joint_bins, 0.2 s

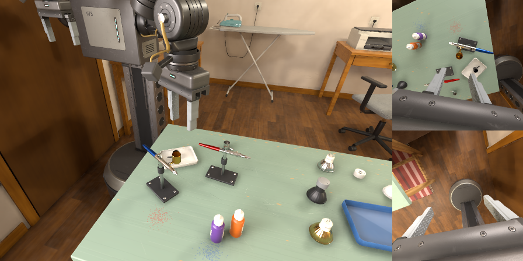R joints 152 -8 -119 104 -34 50 -148, 383 49 1126, 0 0 -100, 0 -100 0, 110. L joints -52 146 4 54 -51 60 83, 574 612 1040, 0 0 -100, -41 -91 0, 50. Torso joints 677. Camera 955 801 1292, -77 -32 -55, -39 92 2

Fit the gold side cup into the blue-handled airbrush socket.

done
